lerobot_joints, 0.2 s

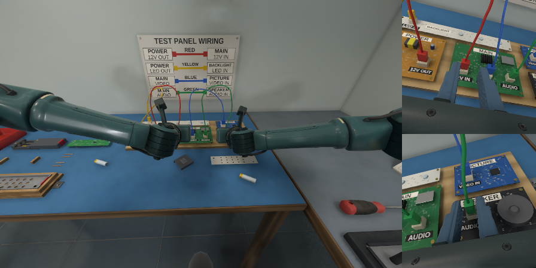R joints 98 32 -112 105 -157 64 99, 616 -107 853, 90 3 -44, 4 -100 0, 21. L joints 111 28 -117 117 -147 75 109, 556 87 902, 90 2 -44, 2 -100 0, 26. Torso joints 236. Base. Head 0 34. Camera 118 0 1182, 83 0 -56, 0 -100 0
{"right_j1.pos": 98.2, "right_j2.pos": 31.8, "right_j3.pos": -112.3, "right_j4.pos": 105.2, "right_j5.pos": -157.2, "right_j6.pos": 64.0, "right_j7.pos": 99.4, "right_grip.pos": 19, "left_j1.pos": 111.4, "left_j2.pos": 27.8, "left_j3.pos": -116.7, "left_j4.pos": 117.4, "left_j5.pos": -147.3, "left_j6.pos": 75.2, "left_j7.pos": 108.6, "left_grip.pos": 23, "t1.pos": 235.6, "forward.pos": 0.0, "left.pos": 0.0, "turn_left.pos": 0.0, "pan.pos": -0.1, "tilt.pos": 34.4}

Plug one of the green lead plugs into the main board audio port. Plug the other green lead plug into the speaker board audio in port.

{"right_j1.pos": 98.1, "right_j2.pos": 31.8, "right_j3.pos": -112.4, "right_j4.pos": 105.3, "right_j5.pos": -157.4, "right_j6.pos": 64.1, "right_j7.pos": 99.5, "right_grip.pos": 23, "left_j1.pos": 111.3, "left_j2.pos": 27.7, "left_j3.pos": -116.7, "left_j4.pos": 117.4, "left_j5.pos": -147.4, "left_j6.pos": 75.2, "left_j7.pos": 108.6, "left_grip.pos": 23, "t1.pos": 235.6, "forward.pos": -0.1, "left.pos": 0.1, "turn_left.pos": 0.0, "pan.pos": -0.1, "tilt.pos": 34.4}
